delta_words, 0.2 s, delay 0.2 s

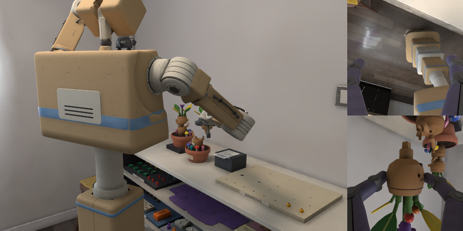R 172 351 1462, 8 40 91, -100 0 9, 53, tips 0 -34 146, 0 35 146. L -243 60 1464, 0 100 0, 86 0 -51, 126, tips 0 75 146, 0 -74 147. Base. Camera 565, 0 20 98, 100 1 0

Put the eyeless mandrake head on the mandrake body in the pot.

R left 39 down 8 away 53 cw 1 close 15t500523494i500466490 L left 1 away 1 tipaway 0 B500500500
